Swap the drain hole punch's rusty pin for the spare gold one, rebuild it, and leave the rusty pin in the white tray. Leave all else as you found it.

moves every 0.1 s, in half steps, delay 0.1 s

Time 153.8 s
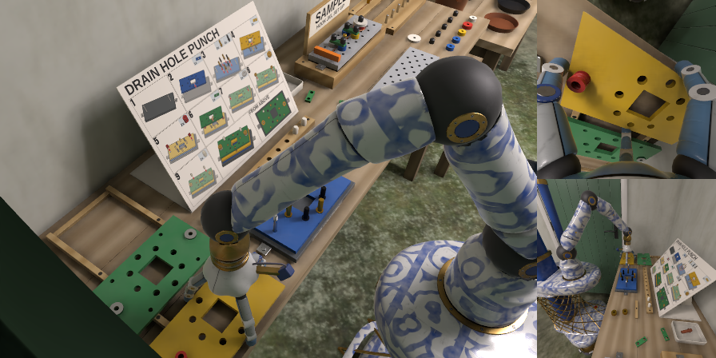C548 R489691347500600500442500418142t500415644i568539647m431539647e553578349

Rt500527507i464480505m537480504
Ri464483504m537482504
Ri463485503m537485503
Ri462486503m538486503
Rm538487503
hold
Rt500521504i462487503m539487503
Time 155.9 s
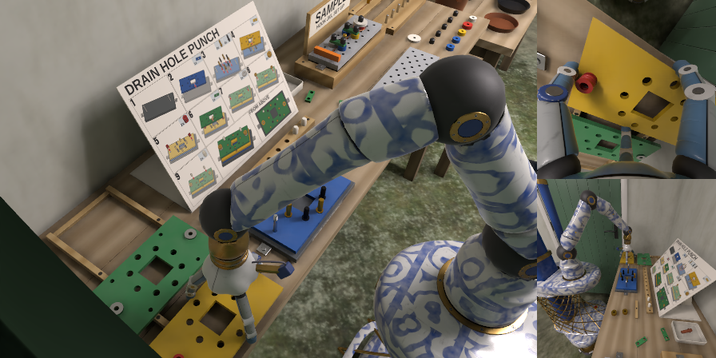C548 R489689347500600501442501418137t500424648i568537648m434537648e553578349

R500466500
R500474500
R500486500t501512503i458489504m542488503
R500494500
Rt501511502i458490503
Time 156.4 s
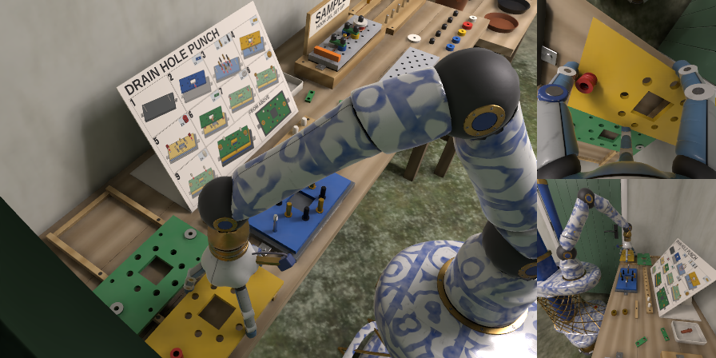C548 R489684347500600500442501418137t500424648i567537648m434537648e556576349

Rt501511502m543489502
R503488503t501510502i457490503
R506474511t501510502
R513458530500500500500t501509502m544489502
R520446551500498500500t501509502
R529448570500496500500t501508502
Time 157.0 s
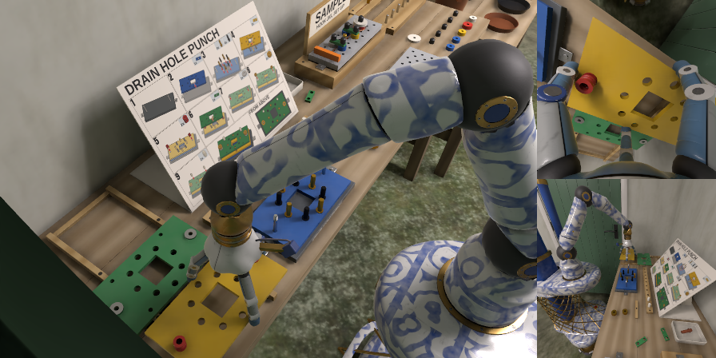C548 R491678352501600501442501418137t500424648i567538648m434537648e559574351

R539464583t501508502i456491503m544490502
R545480589t501508502
R550488589t501508502
R555492587t501507502m544489502
R557496587t501507502i455491503
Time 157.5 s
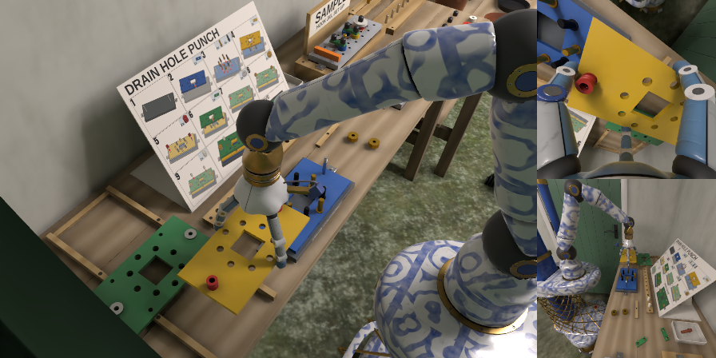C548 R503671375501600501444501417137t500424648i567538648m434538648e570569357

R557496587t501507502
R557496587t502507502
R556496586t502507502
R557496587t502507502
R553496580t502507502
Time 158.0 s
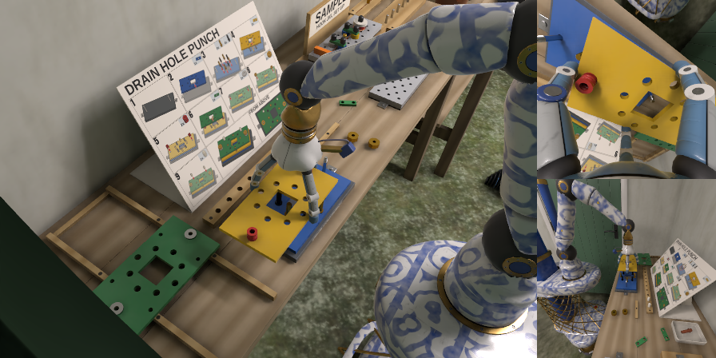C548 R519671399501600501444501417137t500423648i567538648m434537648e578567362

R547498572t502507502e502502513
R534504553t502507502
R520508531t502507502
R510510515500500500500t502507502
R504508504t502507502
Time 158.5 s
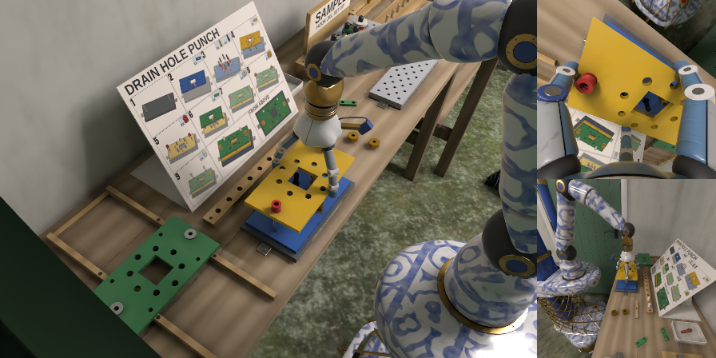C548 R528673414501600501444501417137t500423648i567538648m434537648e579567366

R501504501t502507502
R500500500t502507502
Rt502507502
Rt502507502
Rt502507502
Rt502507502
Rt502507502
Rt502507502
Rt502508502
Rt502508502
